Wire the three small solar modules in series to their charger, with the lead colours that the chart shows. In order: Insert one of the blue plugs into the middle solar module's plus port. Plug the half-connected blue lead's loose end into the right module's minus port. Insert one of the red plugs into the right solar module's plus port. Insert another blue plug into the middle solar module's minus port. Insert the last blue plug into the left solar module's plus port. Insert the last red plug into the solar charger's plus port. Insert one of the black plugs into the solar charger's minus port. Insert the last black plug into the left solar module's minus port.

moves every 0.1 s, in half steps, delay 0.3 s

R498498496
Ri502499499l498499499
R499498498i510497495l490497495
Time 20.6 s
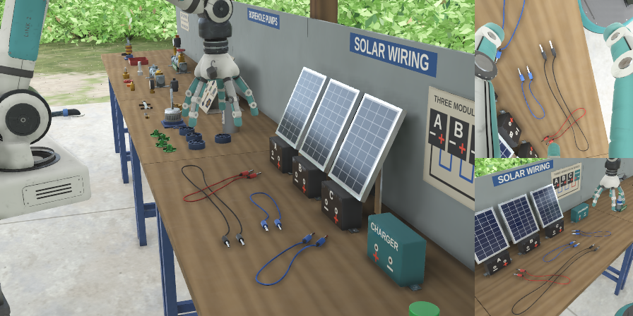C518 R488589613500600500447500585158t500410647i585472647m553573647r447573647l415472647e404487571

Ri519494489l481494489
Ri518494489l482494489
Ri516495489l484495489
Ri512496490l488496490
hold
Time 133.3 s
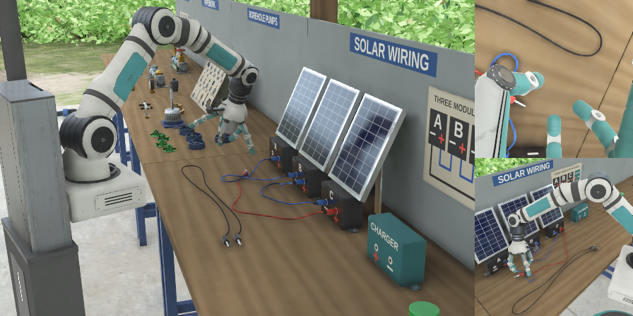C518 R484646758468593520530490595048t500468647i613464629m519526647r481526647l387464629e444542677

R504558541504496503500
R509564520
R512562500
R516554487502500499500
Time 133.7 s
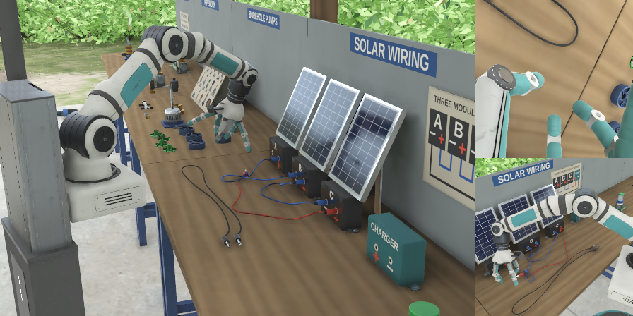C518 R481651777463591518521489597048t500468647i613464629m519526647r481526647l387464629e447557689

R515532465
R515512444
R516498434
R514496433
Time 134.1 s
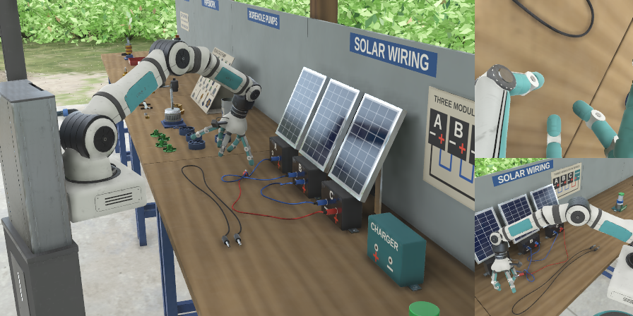C518 R483663780462591519521488597048t500468647i613464629m519526647r481526647l387464629e451566693

R514496433
R511498432
R512498430
R509498429
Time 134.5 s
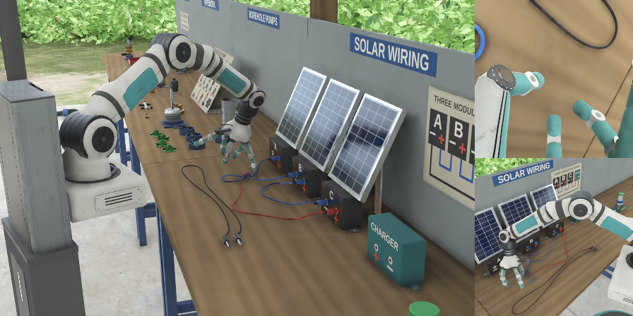C518 R487666769462591520521488597048t500468647i613464629m519526647r481526647l387464629e452559687

R508496427
R507496425
R506496424
R503498423
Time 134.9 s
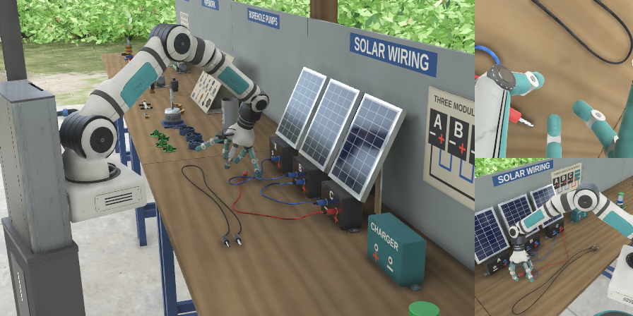C518 R489666753462590520521487597048t500468647i613464629m519526647r481526647l387464629e453552680

R503498423l500498500
R504496425
R506496424
R504496429
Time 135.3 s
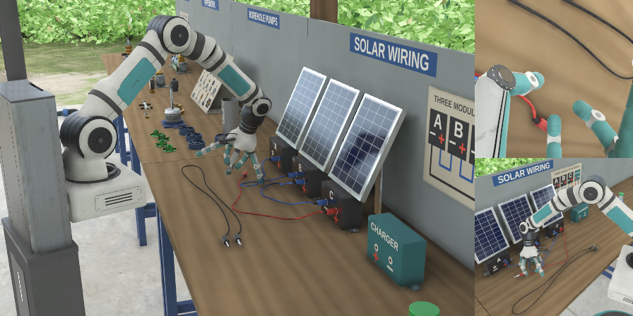C518 R491666737462591520520487597048t500468647i613464629m519526647r481526647l387464629e453546672

R501482447
R495464471
R494452506495498496500
R498450538491496487500
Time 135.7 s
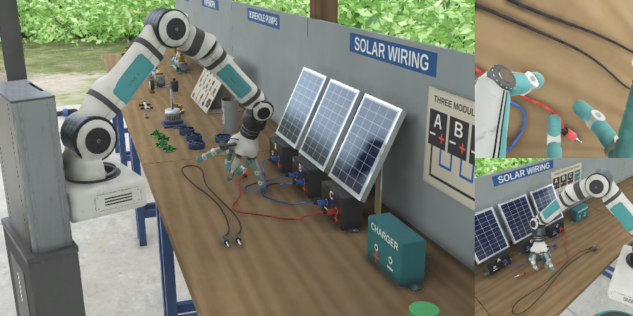C518 R492665722462590520521487597048t500468647i613464629m519526647r481526647l387463629e453541665

R514464567484490475500
R530482584478486464500
R534494586476488461500
R531496577478490464500
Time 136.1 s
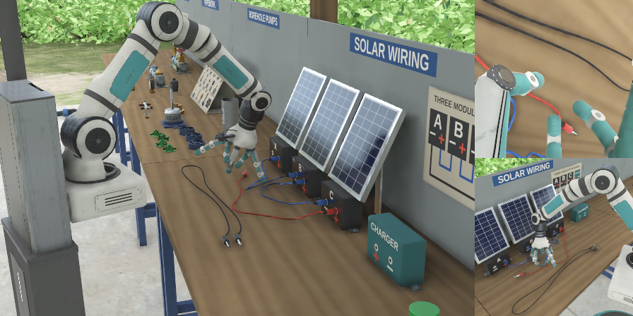C518 R491657722466593516519490598048t500468647i613464629m519526647r481526647l388463630e448537663

R524496555485494472500
R515496535489496481500
R508496514496498489500
R502498504
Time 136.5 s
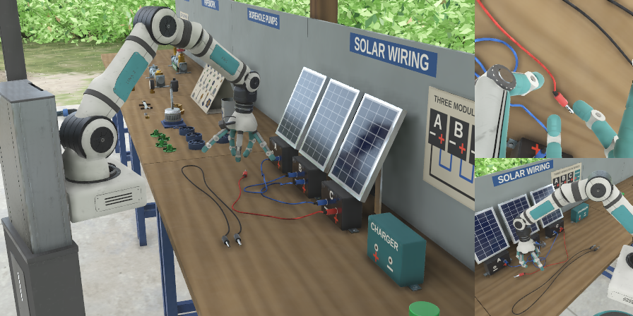C518 R499655739490600498509503600048t500468647i613464629m519526647r481526647l388463629e445542675

hold
hold
hold
hold
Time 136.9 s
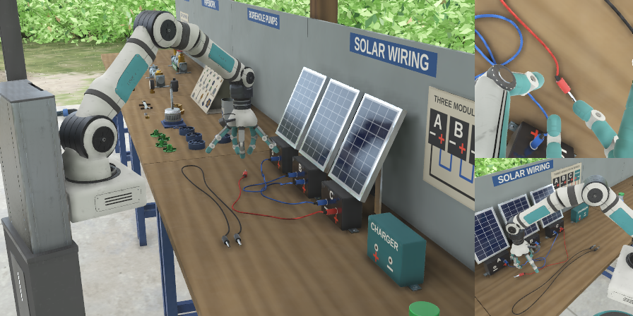C518 R501655744500600493507507599048t500468647i613464629m519526647r481526647l388463629e444544679

R501498493
hold
hold
hold
R498510496
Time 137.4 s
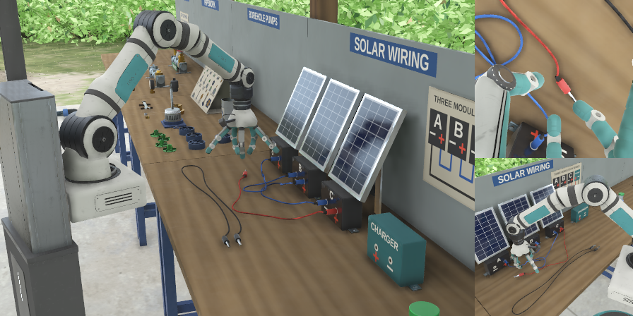C518 R501655744500600493507507600048t500468647i613464629m519526647r481526647l388463629e444544679

R498524496
R500542496
R500556496t500501500m500499500r500499500
R500562496m499499500
R500560496498500501500t500502500m499498500r501498500
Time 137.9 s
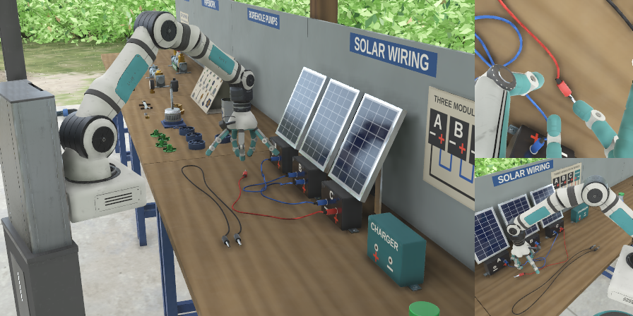C518 R501658743500600493507507600048t500468647i613464629m519526647r481526647l388463629e444545679

R500546496m499499500r501499500
R501530497t500505498i499500501m498497498r503497498l501501501
R499514498t500502500i500499500m499499500r501499500l500500499
R499506498t500504500m497496500r503496500l499500499
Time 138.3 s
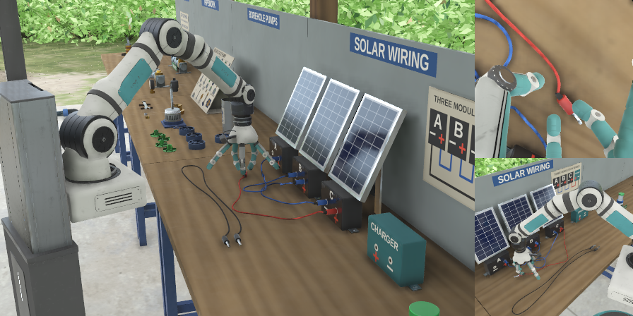C518 R501670743499600493507507599046t500469647i613464629m518525647r482525647l388463629e447550683

R498502496t500503501
R498502496t500505500
Rt500505500i500501500m497496500r503496500
Rt500501500m500499500r500499500
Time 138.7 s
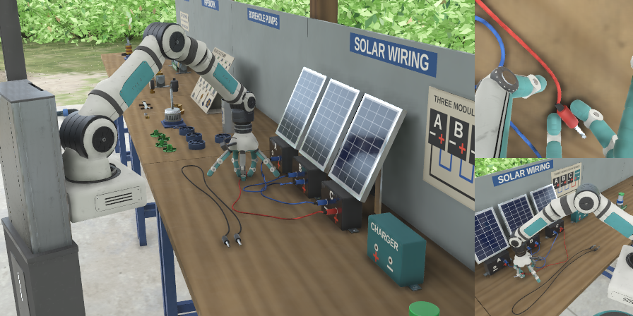C518 R501675743499600492507508599041t500472646i613463629m517523646r483523646l389464630e449552684

R500502496t500503498i498501502m498497499r502497499l503501502
Rt500506496i496501504m497496497r503496497l506502505
Rt500505497i494502505m497497498r503497498l506502505
R498498496t500501500i494502505m498499500r502499500l506502505
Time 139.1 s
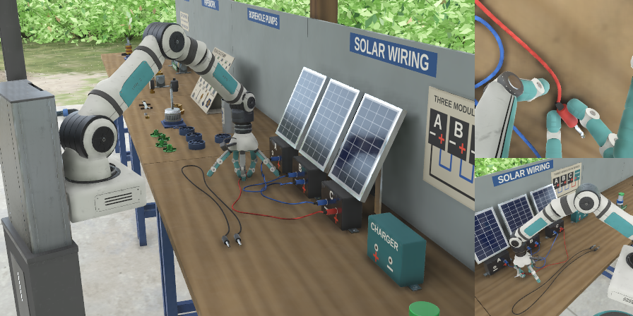C518 R501675743499600493507507599031t500478647i613463629m515520646r486519646l387463629e449552684

R498492496i494502505r501500500l506502505
R498484496i494502505l506502505
R499472498i494502504m498499499r502499499l506502504
R499456498t500501500i494502504l506502504
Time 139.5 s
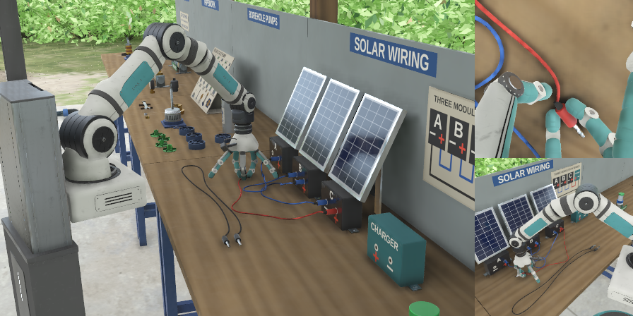C518 R501675743499600493507507599025t500482644i607465634m514517645r486517645l393465634e449553684

R501444497i495501503
R500450496i497501502
R501464497
R499482498
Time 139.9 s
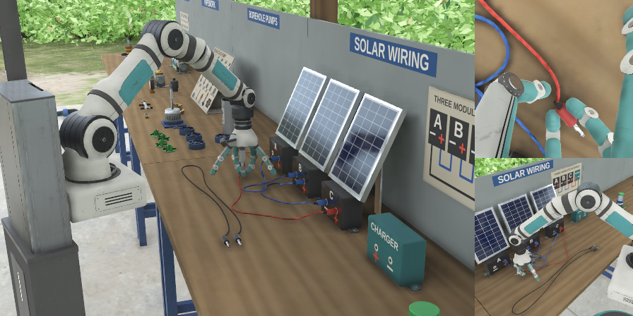C518 R501670743499600492507508599026t500481645i600467639m514517646r486517645l400467639e447550683

hold
hold
hold
hold
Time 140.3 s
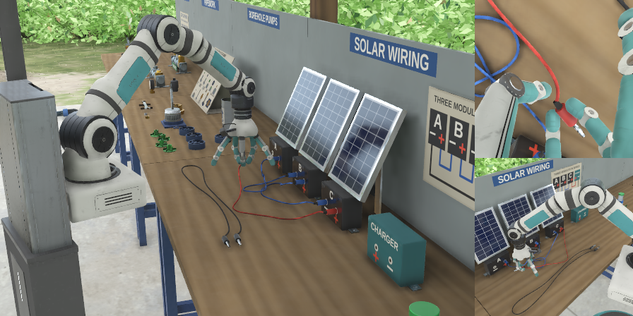C518 R501663743499600492507508599026t500482645i598468640m514517645r486517645l402468640e446547680

R502498483503504501500
R506498465503508501500
R510496440502512499500
R513498420500516500500
R518498404500520500500
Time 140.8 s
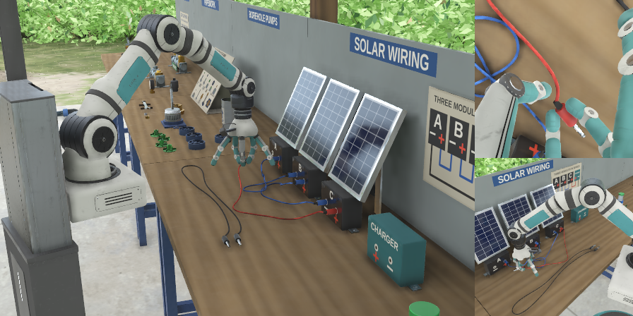C518 R501663742499600493508507599026t500482645i598468641m514517645r486517645l402468640e446546680

R521498393502522499500
R521496388502524499500
R521498388500524500500
R519498389500522500500
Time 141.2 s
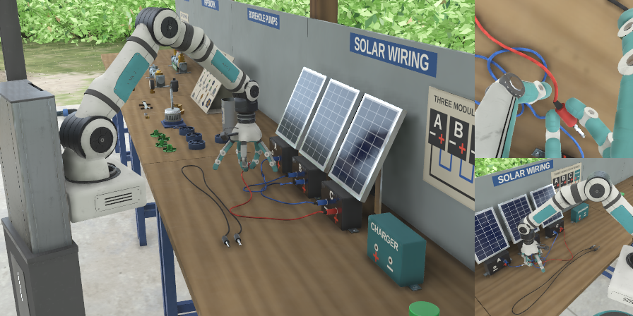C518 R504663727498600494520506598026t500482645i598468641m514517645r486517645l402468640e446541672

R519498389500522500500
R521498388502522499500
R522498390502524499500
R522498390499524498500
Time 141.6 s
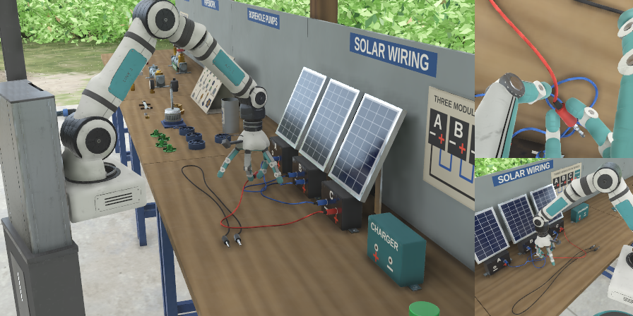C518 R508663706498600495534505594026t500482645i598468641m514517645r486517645l402468640e447534660

R519498389499524498500
R519500389500522500500
R522498390500522500500
R522498390499522498500
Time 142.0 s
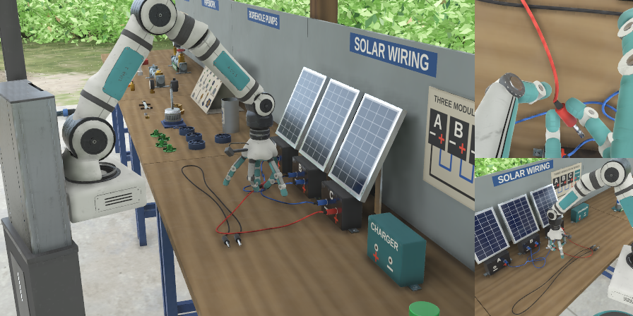C518 R514662680498600497552504586025t500482645i598468641m514517645r486517645l402468640e447531650

R520498391501524497500
R520500391501524497500
R522500390499524498500
R522498390500522500500
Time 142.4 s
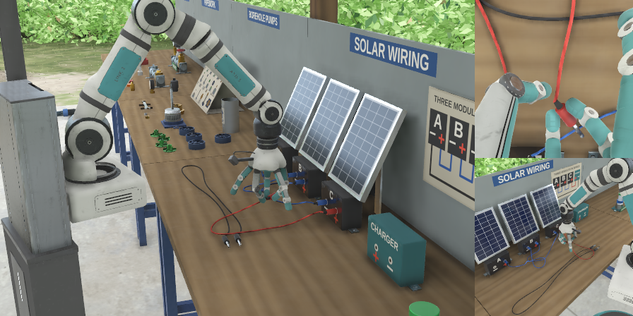C518 R518663660497600498564503577025t500482645i598468641m514517645r486517645l402468640e448529640

R520498391500522500500
R520498391499524498500
R520498391499524498500
R523498392499524498500
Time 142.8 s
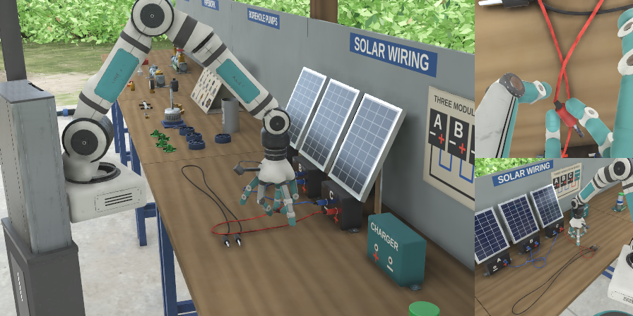C518 R523663633498600500577502563025t500482645i598468641m514517645r486517645l402468640e450530631

R521500393499524498500
R523500396499522498500
R526500401499520498500
R532502412499520498500
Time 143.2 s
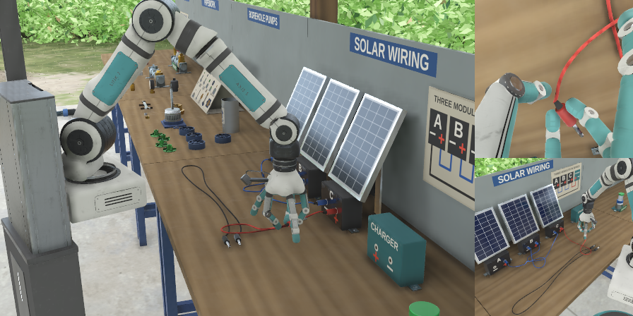C518 R528663610499600500587501549025t500482645i598468641m514517645r486517645l402468640e453532621

R537506425499518498500
R544512446499514498500
R547514465499510498500
R543514483499506498500
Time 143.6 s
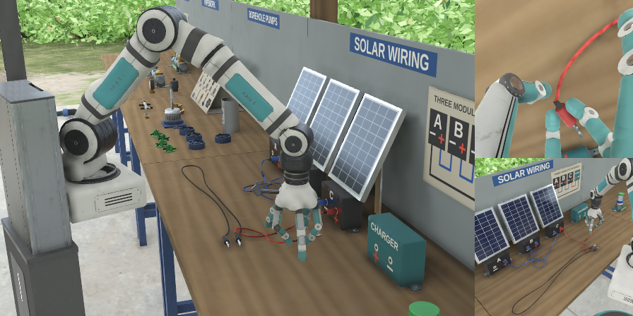C518 R534663589500600501594500534025t500482645i598468641m514517645r486517645l402468640e458537612

R532510492
R517504498
hold
hold
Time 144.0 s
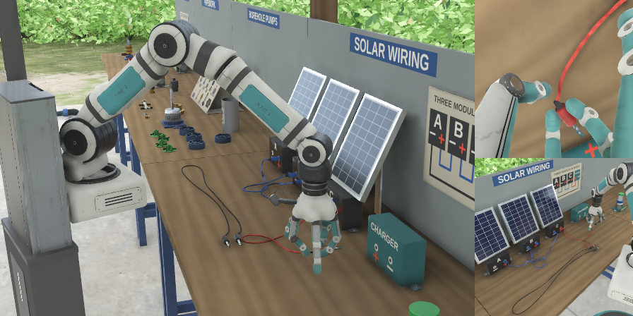C518 R544666580500600501596500526025t500482645i598468641m514517645r486517645l402468640e465545608

R496498502
hold
hold
R496496502
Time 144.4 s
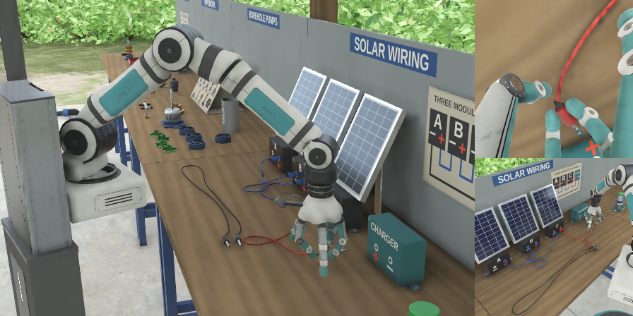C518 R546667580501600500596499526025t500482645i598468641m514517645r486517645l402468640e466547607

R496496505
hold
hold
hold
hold
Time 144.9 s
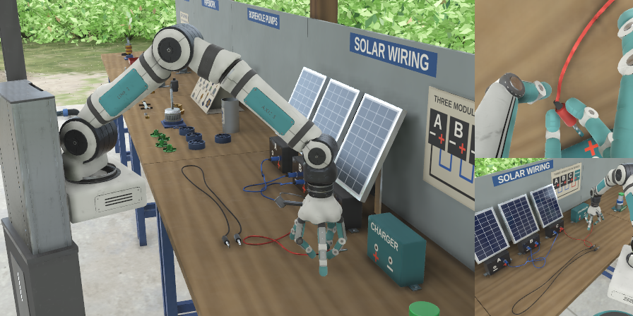C518 R546667581501600500596499526025t500482645i598468641m514517645r486517645l402468640e466547608

hold
R510498497
R527496494500498500500
R543496495500496500500
R553498496500496500500
R550498500500496500500
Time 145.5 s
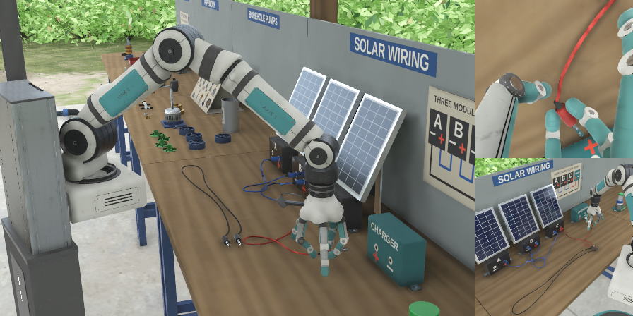C518 R548667580501600500596499526025t500482645i598468641m514517645r486517645l402468640e467547607

R543496504
R533496507
R524496507
R517498506
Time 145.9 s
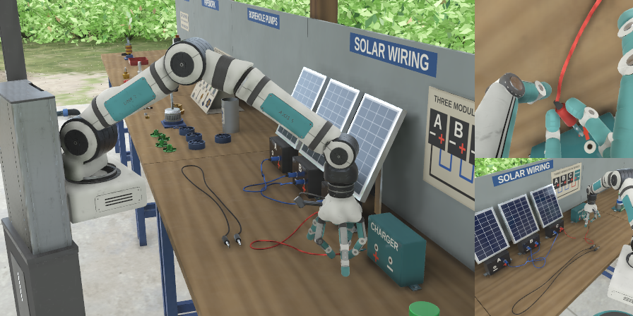C518 R559667580500600500596500529025t500482645i598468641m514517645r486517645l402468640e472555607

R516496505
R509496504503504489500
R502496504506506478500
R496496500509504470500
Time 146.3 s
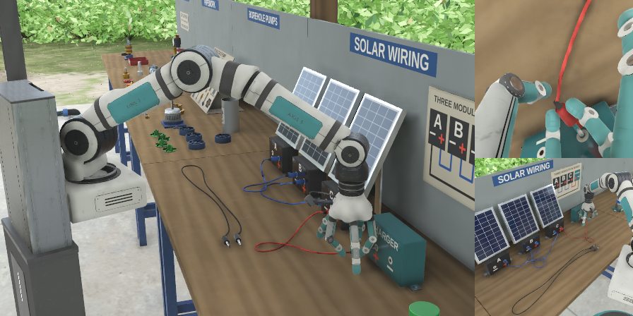C518 R564667581500600500596500529025t500482645i598468641m514517645r486517645l402468640e476560607

R496498500509502470500
R495498498505502479500
hold
R498498501
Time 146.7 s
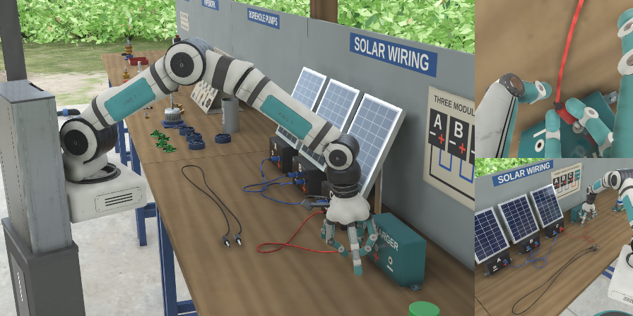C518 R566667582516599505595483526025t500482645i598468641m514517645r486517645l402468640e472555607

hold
hold
hold
hold
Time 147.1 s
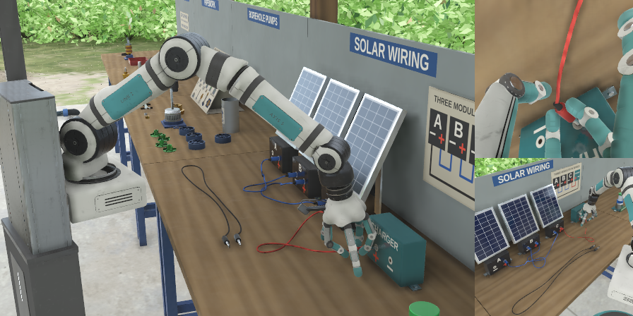C518 R566667582522597506594477525025t500482645i598468641m514517645r486517645l402468640e470552606

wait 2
R498496501t500501499m497498499r503498499
R501496502502500499500t500505497i499500501m495495497r505495497l501500501
R505496502501500497500t500508496i496501502m493493496r507493496l504501502
R508498502501500497500i495502503l506502503
R510496506500500496500
R512494505t500503499i495502502r506497498l505502502
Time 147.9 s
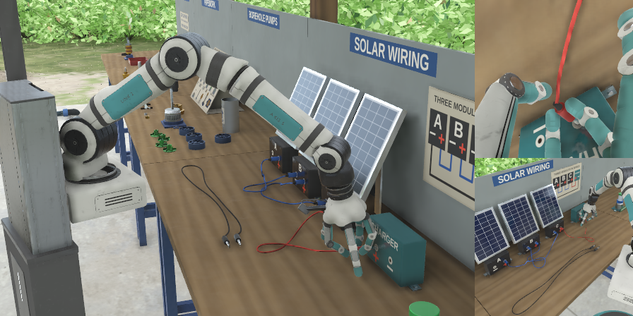C518 R566667582522597506594477525023t500483644i598468641m514516645r486516645l402468640e470552606

R509496504501500497500i496501502m494498498r507498498l503501502
R509502504501500497500t500504498l503501502
R508502502t500505498m493499498r507499498
R508500502501500497500
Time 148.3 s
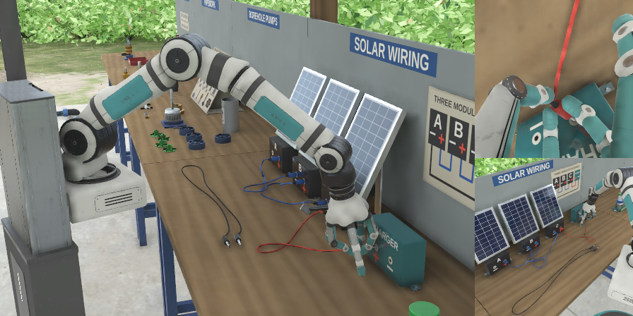C518 R568667582524597507594475525014t500487642i593470643m513510643r487510643l408470643e471553606

R505496502501500497500m493499498
R503492501i499500500r508498498
Rt500506497
R501494502r508498497
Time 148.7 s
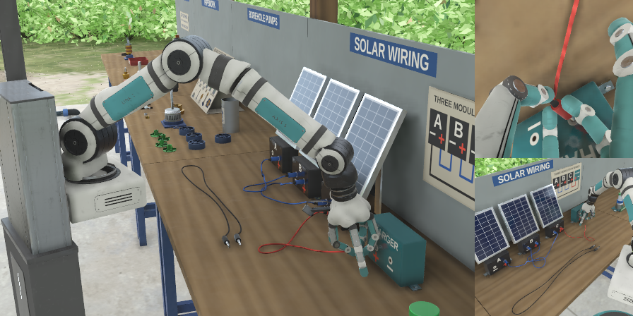C518 R569667582525597507593474525014t500487643i590471645m513509643r487509643l410471645e471554606

Rm493498498
hold
R501496502501500497500t500508495i501500500m491496496r509496495l499500499
R499496503502500492500t500516490i502500499m487490491r514490491
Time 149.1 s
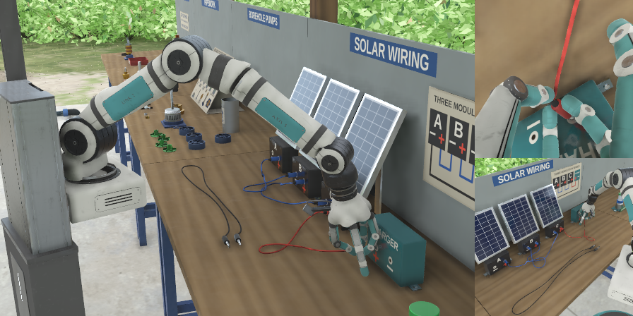C518 R570667582525596507593474525014t500488643i589471645m513510644r487509644l411471645e471554606

R498498501503500485500t500518488i501500500m486489489r515489489
R496498500504500482500r515489489
R497496499504500482500m486490490r515489489l501500500
R500496500503500485500i499500500l501500501
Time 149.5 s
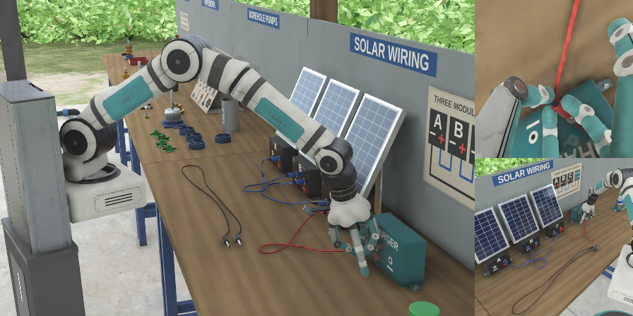C518 R570667583527596508593472525012t500488642i590471645m512509644r487509644l410471645e471553606

R508494502502500487500m490495495r509496496
R514494504t500512491r508497496
R519494506t500513491r509497496
R523494505t500515490m489495494r510496495
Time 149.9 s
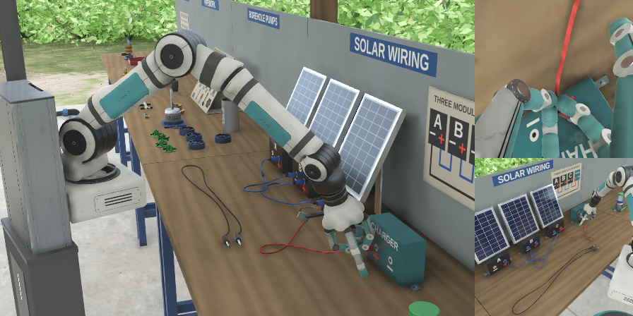C518 R569667582537592510589462524000t500493641i590471645m509503640r493502639l411471644e468550605

R526494506
R527496508t500515491m490496495r509497496
R523496508t500512493i501500500m491498497r508500498l499500499
R522494506t500508496i503499499m493501499r506503500l497499498
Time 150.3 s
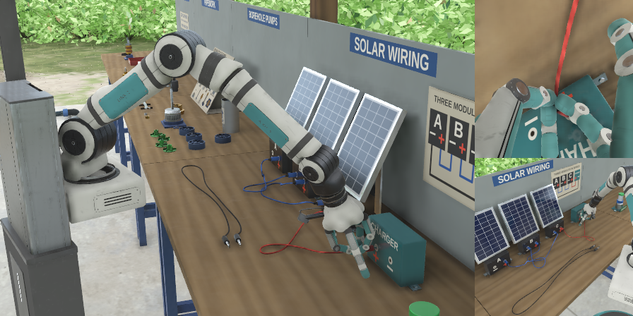C518 R570667583540591511588458524001t500491641i589471645m509502640r492500639l411471645e468550605

R524494507t500505498i506498498m495504501r505506502l494498497
R526496506t500502500i507498496m497507503r503509504l492497496
R527498508i508498495m497508503l491497495
Rt500506498i506498496m496508503r503508504l493498496
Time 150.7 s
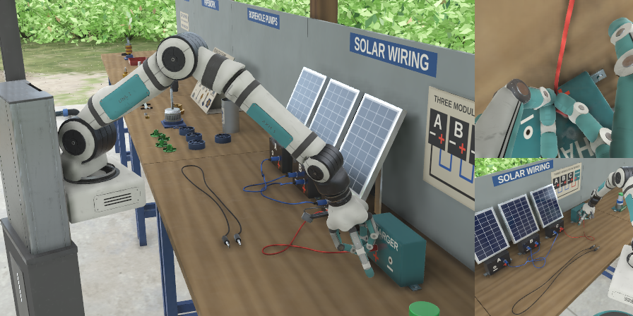C518 R572667583540591511588459524002t500490643i590470644m509501641r492499640l410471645e469552605

R523502508
Rt500510495i503499498m495507502r504508503
Rm494507502r505507503
Rt500512494m496506502r503506503
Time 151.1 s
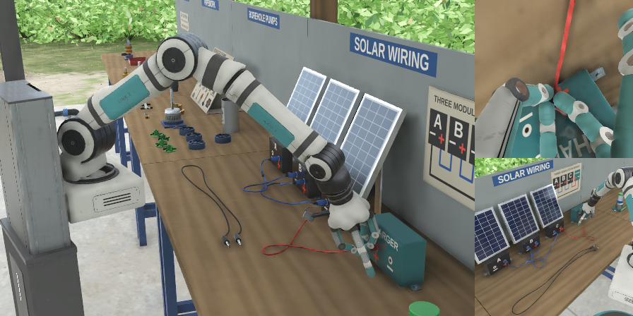C518 R573667583539591511588459524006t500486645i599468640m510499640r491498639l401468640e470552605

R509504504t500506496i503499498m499510504r500510505l497499497
R496504500t500496499i508497494m504518507r495518507l492497494
R482504496t500488500i510497492m508523508r491523508l489496491
R472502495t500486501i509497493m509523508r490524508
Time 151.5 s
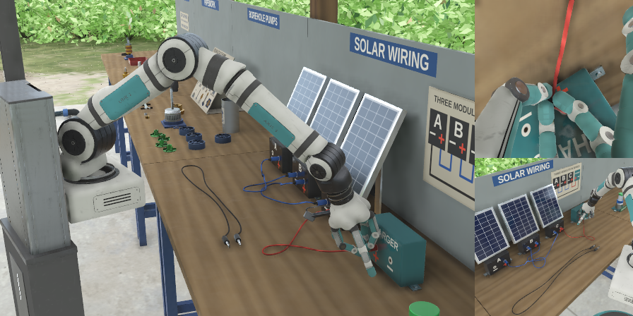C518 R573667583540591511588459524007t500484647i601467638m510497639r491496638l399467639e470552605

R475500496m507522505r492523506l495498495
R480496497t500496500m503511501r497514502
R479488495m500503500r500504500
R474482494501502502500t500499500
